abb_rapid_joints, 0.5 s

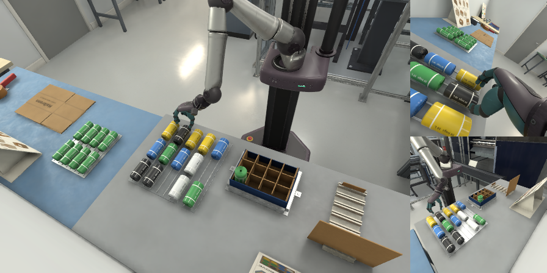R joints 66 54 33 110 61 -53 -28, 412 -393 79, 19 -16 -97, -8 -99 14, 52, tips 15 13 124, 24 80 125, 6 80 125, -10 40 66, -21 39 59. Torso joints 755. Base. Camera 1073 85 955, -55 -31 -78, -37 92 -11
MoveAbsJ [65.6,53.8,32.8,109.6,61.4,-52.7,-27.6], vmax, fine, tool0;
g_MoveTo 52.2;
Set_thumb [14.8,13.2,124.1];
Set_index [23.9,80.3,125.5];
Set_middle [6.4,80.4,125.2];
Set_ring [-10.0,39.9,66.0];
Set_little [-21.2,38.8,59.4];
Set_torso [755.5];
Set_base [0.0,0.0,0.0];

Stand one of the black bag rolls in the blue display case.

MoveAbsJ [66.0,54.7,32.7,109.0,61.8,-52.1,-26.7], vmax, fine, tool0;
g_MoveTo 51.9;
Set_thumb [14.8,12.5,124.1];
Set_index [23.9,80.7,125.4];
Set_middle [6.5,80.8,125.1];
Set_ring [-10.1,39.8,66.1];
Set_little [-21.5,39.5,58.7];
Set_base [0.0,0.2,0.0];
